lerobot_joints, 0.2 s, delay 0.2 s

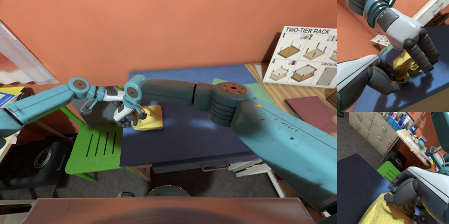R joints 80 -11 -91 61 85 -58 -28, 431 173 822, 2 -15 -99, -12 98 -15, 20, tips 16 30 124, 21 64 125, 4 64 125. L joints 64 51 -73 82 121 -46 -71, 527 192 824, 8 -27 -96, -25 93 -28, 22, tips 15 -28 124, 21 -65 125, 4 -65 125. Torso joints 271. Base. Head 0 55. Camera 155 0 1315, 57 0 -82, 0 -100 0
{"right_j1.pos": 79.7, "right_j2.pos": -11.2, "right_j3.pos": -91.3, "right_j4.pos": 60.9, "right_j5.pos": 85.2, "right_j6.pos": -57.5, "right_j7.pos": -28.3, "right_grip.pos": 20, "right_thumb_x.pos": 15.8, "right_thumb_y.pos": 29.5, "right_thumb_z.pos": 124.4, "right_index_x.pos": 21.0, "right_index_y.pos": 64.0, "right_index_z.pos": 125.4, "right_middle_x.pos": 3.9, "right_middle_y.pos": 64.2, "right_middle_z.pos": 125.4, "left_j1.pos": 64.0, "left_j2.pos": 50.9, "left_j3.pos": -72.7, "left_j4.pos": 82.0, "left_j5.pos": 121.4, "left_j6.pos": -46.0, "left_j7.pos": -71.4, "left_grip.pos": 23, "left_thumb_x.pos": 14.8, "left_thumb_y.pos": -27.9, "left_thumb_z.pos": 124.4, "left_index_x.pos": 21.1, "left_index_y.pos": -65.3, "left_index_z.pos": 125.3, "left_middle_x.pos": 3.9, "left_middle_y.pos": -65.3, "left_middle_z.pos": 125.3, "t1.pos": 271.3, "forward.pos": 0.0, "left.pos": 0.0, "turn_left.pos": 0.0, "pan.pos": -0.1, "tilt.pos": 54.9}

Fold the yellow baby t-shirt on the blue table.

{"right_j1.pos": 75.6, "right_j2.pos": -8.3, "right_j3.pos": -88.3, "right_j4.pos": 64.2, "right_j5.pos": 84.4, "right_j6.pos": -49.7, "right_j7.pos": -29.2, "right_grip.pos": 36, "right_thumb_x.pos": 14.9, "right_thumb_y.pos": 22.1, "right_thumb_z.pos": 124.4, "right_index_x.pos": 21.0, "right_index_y.pos": 71.9, "right_index_z.pos": 125.5, "right_middle_x.pos": 3.9, "right_middle_y.pos": 71.8, "right_middle_z.pos": 125.3, "left_j1.pos": 70.0, "left_j2.pos": 52.3, "left_j3.pos": -77.8, "left_j4.pos": 84.3, "left_j5.pos": 112.2, "left_j6.pos": -48.9, "left_j7.pos": -61.5, "left_grip.pos": 36, "left_thumb_x.pos": 14.8, "left_thumb_y.pos": -22.1, "left_thumb_z.pos": 124.4, "left_index_x.pos": 21.0, "left_index_y.pos": -71.3, "left_index_z.pos": 125.2, "left_middle_x.pos": 3.9, "left_middle_y.pos": -71.5, "left_middle_z.pos": 125.2, "t1.pos": 271.3, "forward.pos": 0.0, "left.pos": 0.0, "turn_left.pos": 0.0, "pan.pos": -0.1, "tilt.pos": 54.9}
